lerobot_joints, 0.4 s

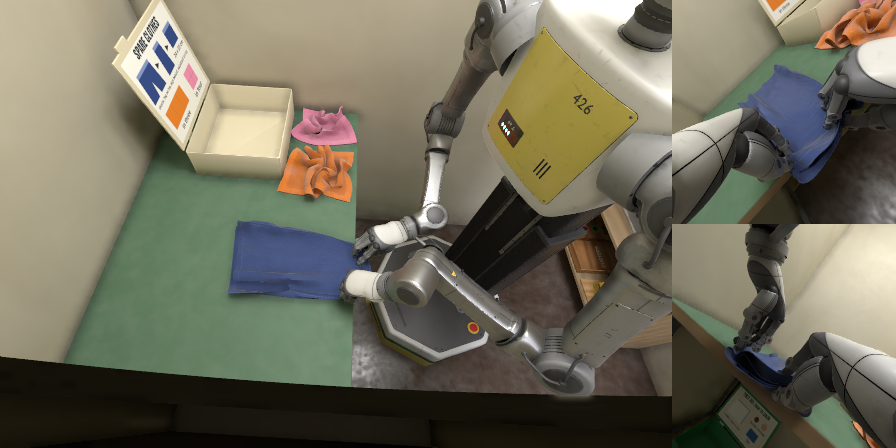R joints -8 20 -63 93 -87 -56 105, 403 -28 797, 68 4 -73, 73 5 68, 0, tips 17 39 135, 26 54 136, 2 54 137, -11 50 131. L joints 3 23 -48 119 5 -69 21, 443 67 807, 0 0 -100, -82 57 0, 0, tips 18 -49 134, 26 -64 135, 6 -60 136, -11 -59 132. Torso joints 823. Base. Camera 609 308 1654, -17 -47 -87, -96 29 3
{"right_j1.pos": -8.1, "right_j2.pos": 19.7, "right_j3.pos": -62.5, "right_j4.pos": 93.3, "right_j5.pos": -87.4, "right_j6.pos": -56.2, "right_j7.pos": 104.6, "right_grip.pos": 0, "right_thumb_x.pos": 16.6, "right_thumb_y.pos": 39.1, "right_thumb_z.pos": 134.9, "right_index_x.pos": 26.5, "right_index_y.pos": 54.3, "right_index_z.pos": 135.8, "right_middle_x.pos": 2.1, "right_middle_y.pos": 53.5, "right_middle_z.pos": 136.5, "right_ring_x.pos": -11.3, "right_ring_y.pos": 50.5, "right_ring_z.pos": 131.3, "left_j1.pos": 3.3, "left_j2.pos": 22.5, "left_j3.pos": -47.7, "left_j4.pos": 119.2, "left_j5.pos": 5.2, "left_j6.pos": -68.7, "left_j7.pos": 20.5, "left_grip.pos": 0, "left_thumb_x.pos": 18.3, "left_thumb_y.pos": -48.9, "left_thumb_z.pos": 133.6, "left_index_x.pos": 25.5, "left_index_y.pos": -64.4, "left_index_z.pos": 135.2, "left_middle_x.pos": 5.7, "left_middle_y.pos": -60.4, "left_middle_z.pos": 136.3, "left_ring_x.pos": -11.2, "left_ring_y.pos": -59.1, "left_ring_z.pos": 132.2, "t1.pos": 822.8, "forward.pos": 0.0, "left.pos": 0.0, "turn_left.pos": 0.0}

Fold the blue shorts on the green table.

{"right_j1.pos": -8.1, "right_j2.pos": 19.7, "right_j3.pos": -62.5, "right_j4.pos": 93.3, "right_j5.pos": -87.3, "right_j6.pos": -56.1, "right_j7.pos": 104.5, "right_grip.pos": 0, "right_thumb_x.pos": 21.4, "right_thumb_y.pos": 73.8, "right_thumb_z.pos": 119.1, "right_index_x.pos": 19.3, "right_index_y.pos": 33.7, "right_index_z.pos": 126.2, "right_middle_x.pos": 5.8, "right_middle_y.pos": 41.1, "right_middle_z.pos": 129.8, "right_ring_x.pos": -11.2, "right_ring_y.pos": 51.3, "right_ring_z.pos": 131.5, "left_j1.pos": 3.3, "left_j2.pos": 22.6, "left_j3.pos": -47.7, "left_j4.pos": 119.2, "left_j5.pos": 5.2, "left_j6.pos": -68.8, "left_j7.pos": 20.5, "left_grip.pos": 86, "left_thumb_x.pos": 9.5, "left_thumb_y.pos": 3.1, "left_thumb_z.pos": 133.1, "left_index_x.pos": 24.9, "left_index_y.pos": -104.2, "left_index_z.pos": 136.0, "left_middle_x.pos": 6.7, "left_middle_y.pos": -101.5, "left_middle_z.pos": 136.3, "left_ring_x.pos": -11.4, "left_ring_y.pos": -100.6, "left_ring_z.pos": 132.3, "t1.pos": 822.8, "forward.pos": 0.2, "left.pos": 0.0, "turn_left.pos": 0.0}
